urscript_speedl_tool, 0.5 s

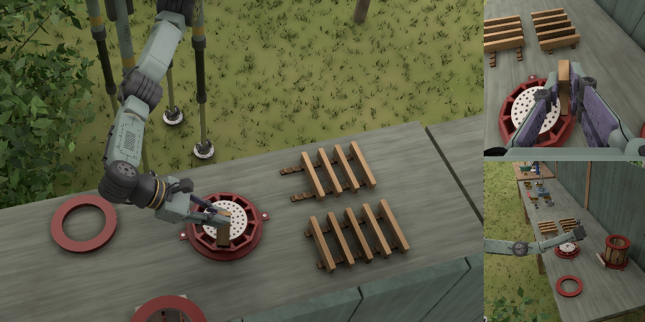R -3 1084 604, 85 53 -2, -2 1 -100, 13. Base. Camera 2058, 4 82 57, 100 -5 0

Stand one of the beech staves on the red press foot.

speedl(in_tool([-0.037, 0.000, 0.026, 0.00, 0.00, 0.00]), a=5)
rq_move(255)
set_base([0.000, 0.000, 0.000])
